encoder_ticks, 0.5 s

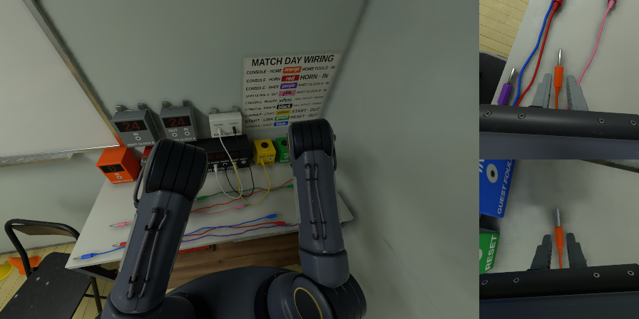R joints -11 54 -42 84 -14 32 69, 558 -421 46, 13 -40 -91, -95 -31 0, 21. L joints -46 59 -56 112 4 38 108, 398 253 46, -13 40 -91, 96 29 0, 21. Torso joints 571. Base. Camera 53 -14 726, 68 -11 -72, -16 -99 0
1928,2662,1565,3003,1892,2407,2835,21,1522,2724,1407,3319,2098,2486,3274,21,571,0,0,2048

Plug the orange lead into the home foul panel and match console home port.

1944,2707,1569,2995,1902,2375,2853,21,1559,2767,1440,3313,2119,2439,3278,21,571,0,0,2048
